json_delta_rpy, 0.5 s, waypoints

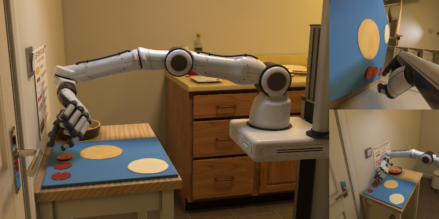R 823 165 71, 47 63 -62, -81 58 -3, 16, tips 21 40 176, 22 93 177, 9 62 103, -14 57 92, -30 56 83. Base. Camera 630 1332 451, -12 -97 -23, -99 13 -1

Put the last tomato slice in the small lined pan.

{"arm": {"position": {"x": 0.0, "y": -5.8, "z": -38.6}, "thumb": {"thumb_x": 0.0, "thumb_y": 0.2, "thumb_z": 0.0}, "index": {"index_x": -0.3, "index_y": 0.0, "index_z": 0.0}, "middle": {"middle_x": -0.1, "middle_y": -0.1, "middle_z": 0.3}, "ring": {"ring_x": -0.1, "ring_y": 0.1, "ring_z": -0.3}, "little": {"little_x": 0.3, "little_y": 0.0, "little_z": 0.1}}, "base": {"forward": -0.1, "left": 0.1, "turn_left": 0.0}}
